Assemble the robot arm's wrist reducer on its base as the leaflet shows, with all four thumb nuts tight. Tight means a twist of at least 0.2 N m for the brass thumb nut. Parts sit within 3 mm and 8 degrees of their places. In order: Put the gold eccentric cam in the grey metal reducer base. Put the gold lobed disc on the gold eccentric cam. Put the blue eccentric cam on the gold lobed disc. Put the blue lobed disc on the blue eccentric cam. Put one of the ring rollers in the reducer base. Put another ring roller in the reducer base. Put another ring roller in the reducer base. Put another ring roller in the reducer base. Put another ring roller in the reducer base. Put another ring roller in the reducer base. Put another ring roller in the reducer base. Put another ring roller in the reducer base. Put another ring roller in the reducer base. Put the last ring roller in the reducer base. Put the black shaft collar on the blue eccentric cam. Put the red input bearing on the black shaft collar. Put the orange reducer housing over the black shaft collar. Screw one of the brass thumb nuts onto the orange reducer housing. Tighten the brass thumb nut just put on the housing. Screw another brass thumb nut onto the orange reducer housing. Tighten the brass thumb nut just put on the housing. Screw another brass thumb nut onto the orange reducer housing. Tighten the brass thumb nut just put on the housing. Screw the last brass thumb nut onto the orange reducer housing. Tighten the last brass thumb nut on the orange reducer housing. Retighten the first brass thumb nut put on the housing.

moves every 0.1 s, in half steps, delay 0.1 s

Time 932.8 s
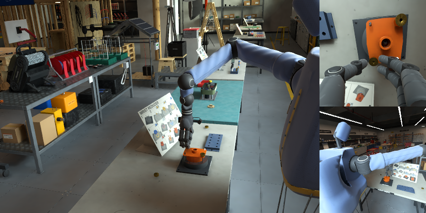C519 R531687624500600500465500406026t500475676i515524678m485523678e609564689

R500502496502414499500
R498504496500416500500
R500506496500426500500e496498497
R500506496500438500500t500504500i500497500m500496500
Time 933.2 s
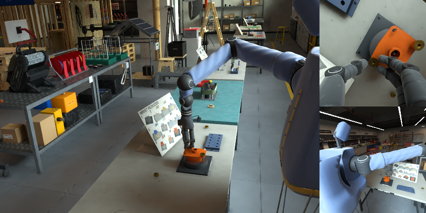C519 R531688624500600500520500402026t500475676i515524678m485523678e608563688

R501502497501462502500t500505500i500496500m500495500
R502498499501484502500i500496500m500495500
Rt500505500i500501500m500495500
Rt500505500i500501500m500495500
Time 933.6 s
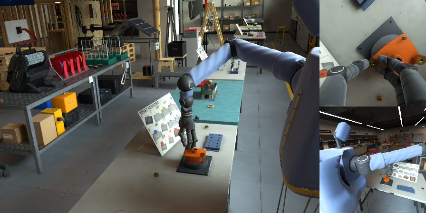C519 R531689624500600500549500413018t500479676i515521678m485519678e607562688

Rt500499500m500495500
Rt500505498i500495499m500496498
R501498497500504500500t500515493i500487496m500489495
R501498497500518500500t500519492i500485495m500486494
R501496497500534500500
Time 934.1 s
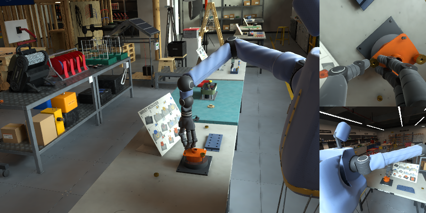C519 R530689624500600500547500412013t500482676i515520678m485516678e607563688

R504496498500546500500e506504504
R504496498500554500500t500520491i500485495m500485494
R504496498500552500500t500523490i500483494m500482493
R503496496500544500500t500525488i500482493m500480492
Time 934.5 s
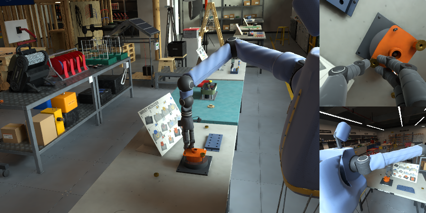C519 R531689624500600500514500401013t500482676i515519677m485516678e608563688

R503496496500526500500
Rm500480491
hold
hold
R501496497500514500500
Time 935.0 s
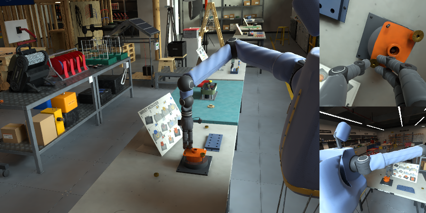C519 R531689624500600500499500400012t500482676i515519677m485516678e608565688

R501496497500526500500e499500498
R501496497500522500500
hold
hold
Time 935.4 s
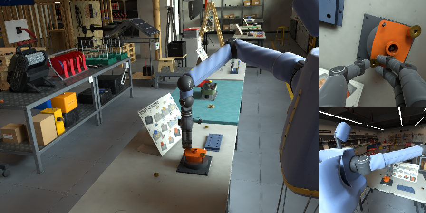C519 R531689624500600500489500401012t500482676i515519677m485516678e608564688

R501496497501516502500
R503496496501526502500
R503496496500520500500
hold
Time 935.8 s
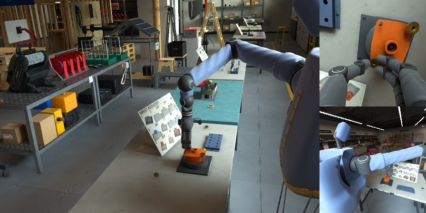C519 R531689624499600500479500402012t500482676i515519677m485516678e609565688

hold
R501496497502518499500
R501496497500528500500
R501496497500522500500
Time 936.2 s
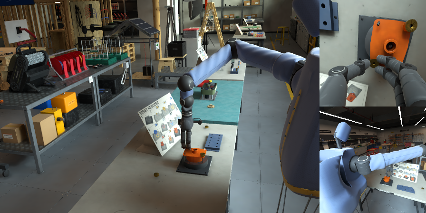C519 R531689624500600500472500404013t500482676i515519677m485516678e609565688

hold
hold
R502496495501516502500
R503496496501528502500
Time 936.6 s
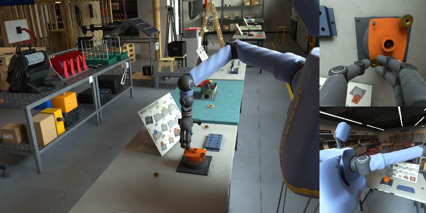C519 R531689624500600500464500407013t500482676i515520678m485515677e609566688

R504496496500522500500i500480492m500487494
Ri500479491m500491496
hold
hold
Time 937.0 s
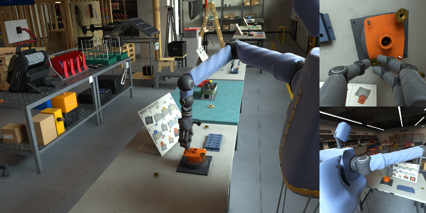C519 R531689624500600500453500412011t500482676i515521678m485510675e609566689

Rt500513494i500489496m500495498
Rt500501500i500499500m500499500
Rt500499500i500501500m500501500
Rt500498500i500503500m500503500
Rt500497499i500504500m500504500
Ri500504500m500504500
Rt500498499i500501500m500504500
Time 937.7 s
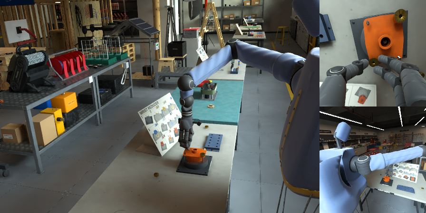C519 R531689624500600500452500412017t500478676i515523678m485512675e609566689

Ri500499500
Ri500498500
hold
hold
R503494496500482500500e499494498
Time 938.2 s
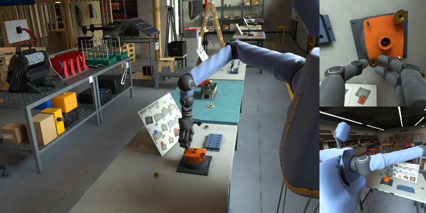C519 R531689624500600500452500412021t500476676i515524678m485515675e609566689

R503492496500462500500
R503492496500448500500
R503496496500442500500
R501500497500444500500e500496500
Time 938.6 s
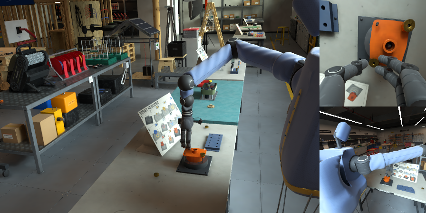C519 R531688624500600500473500404021t500476676i515523678m485516675e609565689

R501502497502454499500t500502501i500496500m500506503
R501502497502470499500t500503501i500495500
R501500497500486500500i500495500
Rt500504500i500495500
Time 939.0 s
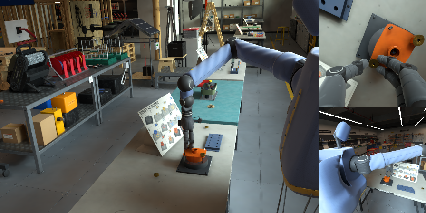C519 R531689624500600500507500400020t500478676i515521678m485520678e608564688

Rt500505500i500499500
Rt500501500m500499500
R501498497t500509496i500491496m500492497
R501498497500502500500t500517492i500484494m500485495
R503498496500518500500t500512495i500488496m500491497
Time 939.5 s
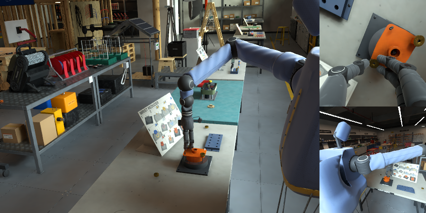C519 R531689624500600500508500400017t500481677i515519678m485520678e608564688

R503496496500534500500t500513495i500488496m500492498
R503496496500540500500t500515494i500486495m500491497
R501496497501538502500t500517493m500489496e502502499
R501496497501526502500t500519491i500485494m500487495
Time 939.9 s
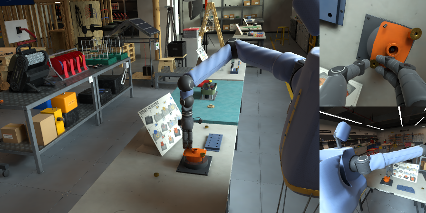C519 R531689624500600499488499401013t500482676i515517678m485518677e609565689

Rt500521490i500484493m500484494
Rt500524488i500482492m500482492
hold
R498496496500504500500
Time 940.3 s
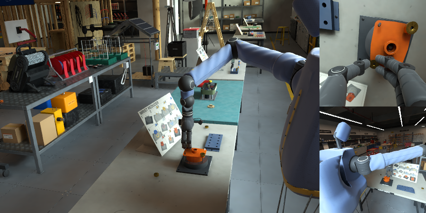C519 R532689624500600500478500403012t500482676i515516677m485518677e609565689

R499496498500512500500m500482493
R501496497500520500500
R499496498500518500500
R498496496
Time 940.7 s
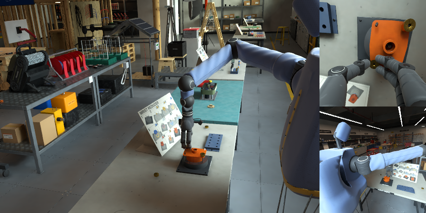C519 R532689624500600499470499405012t500482676i515515677m485519677e609565689

hold
hold
R498496496500514500500
R498496496500524500500
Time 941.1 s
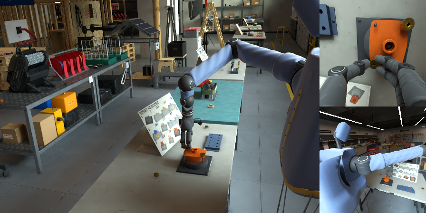C519 R532689624500600499467499406012t500482676i515515677m485519677e609565689

R498494496501520502500i500484494m500480492
hold
hold
Rt500518492i500490496m500484494
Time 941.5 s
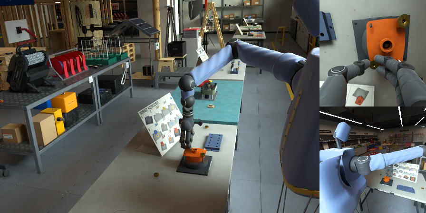C519 R532689624500600500458499409012t500482676i515513677m485520678e610566689

Rt500506498i500497499m500494499
Rt500499500i500501500m500501500
R496496500t500498500i500502500m500502500
Rt500498500i500504500m500503500
Rt500498500m500503500
Ri500504500
Rm500500499
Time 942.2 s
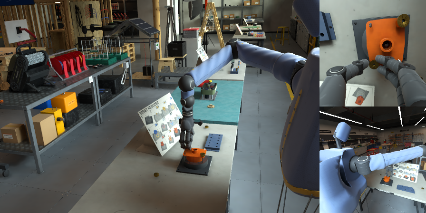C519 R532689624500600500457499410019t500478676i515516677m485523678e610566689

Ri500501499
Rm500499500
hold
Ri500498499
Ri500497499
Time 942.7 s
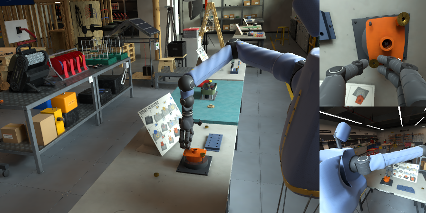C519 R531689624500600500457499410022t500477676i515521677m485523678e610566689

hold
Ri500496499
R501496497500496500500
R501494497500482500500i500496499
R499490498500468500500i500496499
R499492498502456499500i500495499e497490499
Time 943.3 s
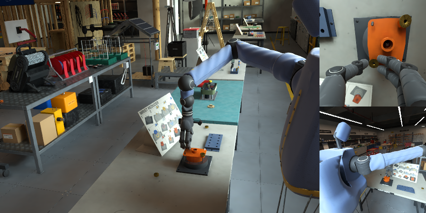C519 R531689624500600499465499406022t500477676i515520677m485523678e610566689

R499496498502448499500e497490499
R499500498500450500500i500495499
R501504497500458500500t500503500i500500501m500497500
R501502497500474500500t500504501i500502501m500496501
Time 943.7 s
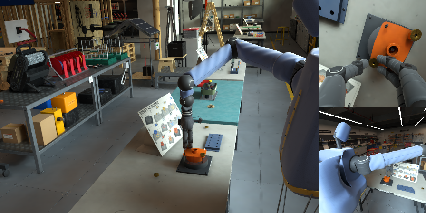C519 R531688624500600499496499400021t500477676i515519677m485523678e609564688

R501502497500488500500m500496500
Rt500499500m500495500
R501498497m500494500
hold
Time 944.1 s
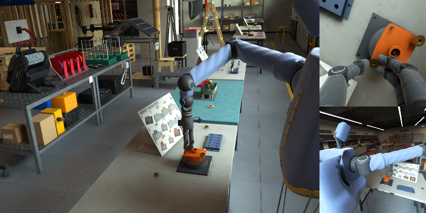C519 R531689624500600499509499400018t500479677i515521678m485519678e609564688

Rt500507498i500496499m500497499
R502496499500502500500t500516494i500489496m500491495
R502496499500518500500t500524490i500483493m500485492
R504496498500534500500t500519492i500485494m500487494e503502501
R503496496502540499500
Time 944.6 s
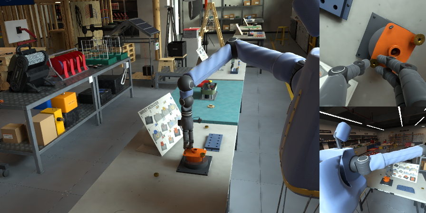C519 R531689624500600499507499400014t500482676i515520678m485516678e609565688

R503496496502540499500t500518492m500486494
R501496497500526500500t500521491i500484494m500483493
Rt500523489i500483493m500480492
Rt500524488i500482493m500479491
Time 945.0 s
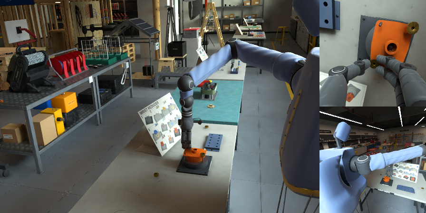C519 R531689624500600500479500402012t500483676i515518677m485518677e609565688

hold
R500496496501504502500
R501496497501514502500
R501496497500522500500
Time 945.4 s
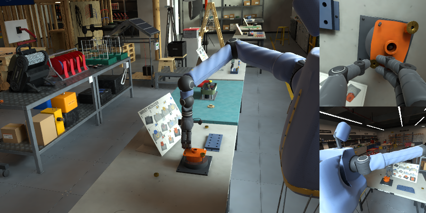C519 R531689624500600500477500403012t500483676i515517677m485517677e609565689

R501496497500518500500
hold
hold
R498496496500514500500
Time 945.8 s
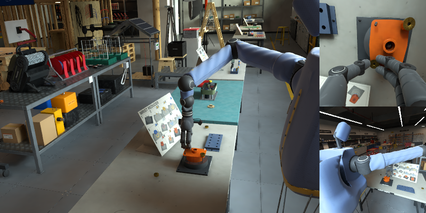C519 R532689624500600499469499405012t500483676i515517677m485518677e609566689

R498496496500524500500
R499496498500520500500
hold
hold
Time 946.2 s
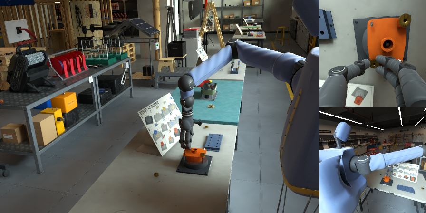C519 R532689624500600499459499409012t500482676i515517677m485518677e609566689

Rt500519492i500488495m500483494
Rt500507498i500496499m500494499
Rt500499500i500501500m500501500
R499496498t500498500i500502500m500502500
Rt500497499i500503499m500503499
Rt500498499i500503499m500503499
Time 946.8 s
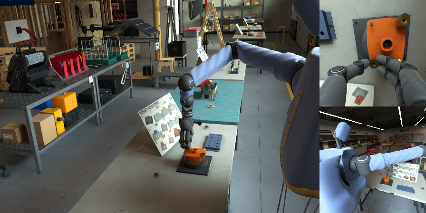C519 R532689624500600499459499409017t500480677i515519678m485520678e609566689

Rm500502500
Rt500499500i500501500
hold
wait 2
R501492497e503494501
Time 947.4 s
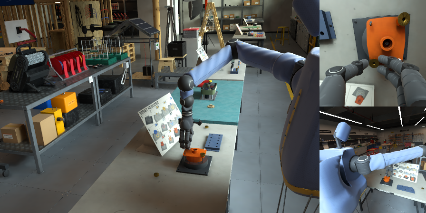C519 R531689624500600499458499409022t500478676i515523677m485523678e609566689

R501484497i500499500
R503474496
R500466496t500496500i500502500m500503500
R493462490t500495501i500503501
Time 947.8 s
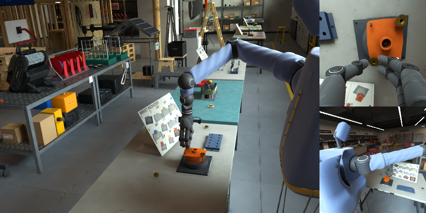C519 R531686624500600499458499409022t500478676i515522677m485523678e610564689

R481462480500498500500i500504501m500503500e479460486
R458466461502494499500m500502500e444448468
R437474442502492499500t500499500e420462457
R421492428502490499500t500499500e406484451
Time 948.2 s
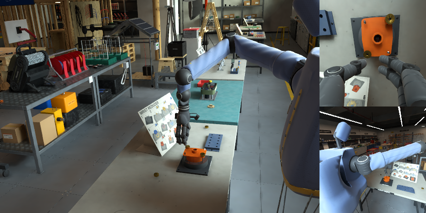C519 R525679619500600500461500408030t500473677i515526678m485526678e604556685

R413504425501490502500e403498446
R414516423500490500500e400508441
R416522423500490500500e403516437
R414532423501490502500e407524435
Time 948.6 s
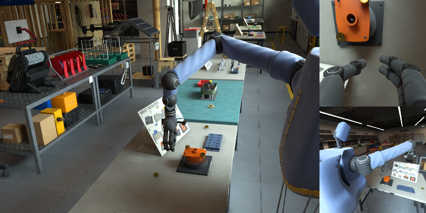C519 R506681603501600500467500405031t500472677i515526678m485526678e582554673

R418540427501490502500e412530432
R430548437499490503500e427534440
R443552448499492503500
R466548468
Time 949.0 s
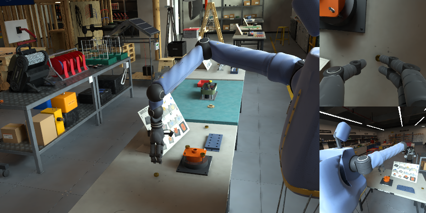C519 R489691589501600500474500403031t500472677i515526678m485526678e562559658

R483540484
R495524494
hold
hold
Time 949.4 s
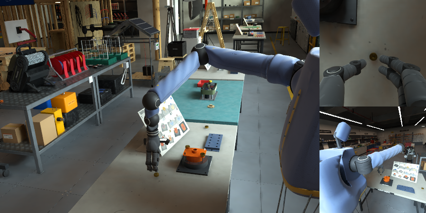C519 R485698586501600500475500403031t500472677i515526678m485526678e556565653

R503496496501498502500
hold
hold
hold
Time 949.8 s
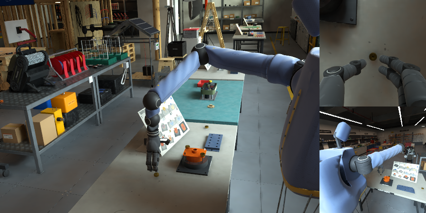C519 R486698585500600500476500403031t500472677i515526678m485526678e556565653

hold
R502496499
hold
R502498499
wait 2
R501496497
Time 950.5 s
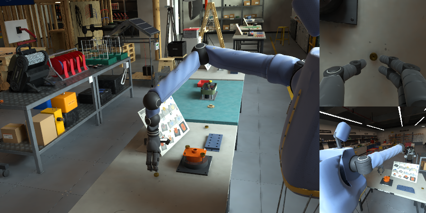C519 R486698586500600500476500403031t500472677i515526678m485526678e557565653

R503502496
R507512496
R509522495
R507526496
R505524497
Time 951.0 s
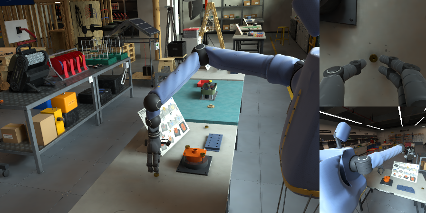C519 R486701586500600500476500403031t500472677i515526678m485526678e557567653

R504518498
R501514497e496510497
R501516497e496510497
R501514497e496512497
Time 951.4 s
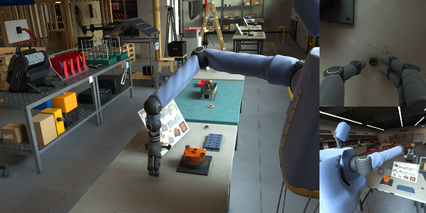C519 R487706586500600500476500403031t500472677i515526678m485526678e556570653

R502510499
R501504497
R503504496
R501500497
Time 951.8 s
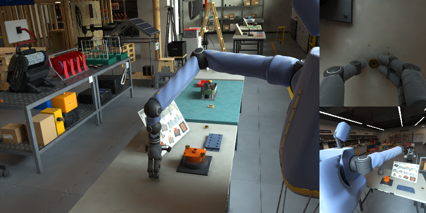C519 R487708586500600500476500403031t500472677i515526678m485526678e555572653

Rt500504500i500496500m500496500
Rt500512500i500489500m500489500
Rt500512500i500488500m500489500
Rt500502500i500499500m500499500
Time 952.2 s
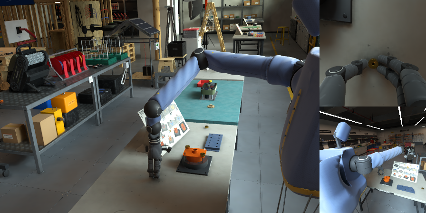C519 R487709585500600500476500403024t500476677i515522678m485523678e555572653

Rt500504498i500497499m500497499
Rt500508496i500495497m500495497
Rt500509496i500493497m500493497
R502494499t500509497i500493498m500493498
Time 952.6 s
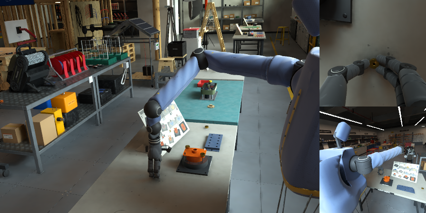C519 R487709585500600500476500403015t500481676i515518677m485518677e555572652

R502486499
R501478497
R503474496i500493498
R503470496
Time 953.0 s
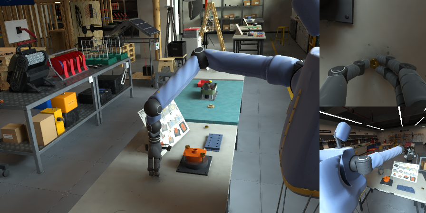C519 R487706586500600500476500403014t500482676i515518678m485518678e556571653

R501468497
R501476497
hold
hold
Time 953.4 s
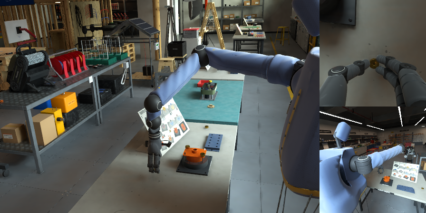C519 R487702585500600500476500403014t500482676i515518678m485518678e557568654

hold
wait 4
R506476499500492500500
R514454502500480500500e514464511
R530440510500456500500
